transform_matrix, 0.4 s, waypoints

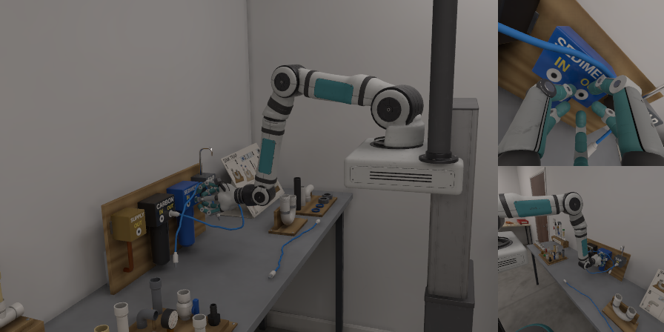R 764 -116 197, 99 -2 -16, -5 -97 -23, 36, tips 0 -26 147, 30 -10 144, 15 21 146, -15 21 146, -25 -8 146. Base. Camera -102 1436 711, 39 -90 -22, -92 -39 -4
matrix: 0.152 -0.055 0.987 0.764 -0.237 -0.971 -0.018 -0.116 0.960 -0.232 -0.160 0.197; gripper: 0.036; thumb: 0.000 -0.026 0.147; index: 0.030 -0.010 0.144; middle: 0.015 0.021 0.146; ring: -0.015 0.021 0.146; little: -0.025 -0.008 0.146
base: 0.000 0.000 0.000

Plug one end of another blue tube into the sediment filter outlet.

matrix: 0.229 -0.083 0.970 0.730 -0.251 -0.968 -0.024 -0.114 0.941 -0.238 -0.242 0.212; index: 0.027 -0.009 0.146; ring: -0.016 0.021 0.146
